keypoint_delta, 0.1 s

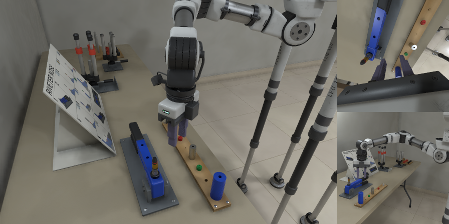R 31 380 462, -1 100 0, 57 1 82, 37. Base. Camera 1293, 1 55 84, 100 -2 0

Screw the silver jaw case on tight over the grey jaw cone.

R528528535511500494493500504
